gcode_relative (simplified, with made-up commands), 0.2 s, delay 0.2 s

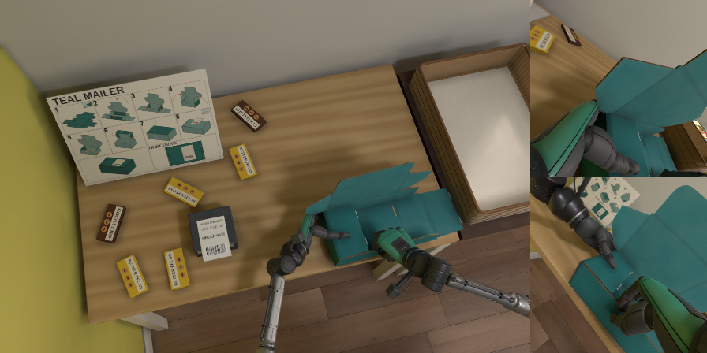R 524 120 864, 10 6 -99, 86 49 11, 1, tips 16 37 125, 20 55 127, 4 51 123, -13 46 121, -28 50 109. L 608 223 876, 13 -96 -25, -95 -20 25, 86, tips 19 3 125, 21 -100 126, 4 -97 125, -12 -100 121, -27 -106 101. Base. Camera 252 442 2121, 37 -2 -93, -5 -100 0

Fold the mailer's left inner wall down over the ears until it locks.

T1 G91 G1 X0.0 Y0.0 Z0.0 A0.0 B0.0 C0.0 S15.4
T1 M100 (thumb) -0.3 -6.2 0.1
T1 M100 (index) -0.2 5.2 -0.1
T1 M100 (middle) 0.0 6.6 0.8
T1 M100 (ring) 0.1 9.6 -0.2
T1 M100 (little) 0.0 11.6 -0.1
T2 G91 G1 X0.0 Y0.0 Z0.0 A0.0 B0.0 C0.0 S84.7
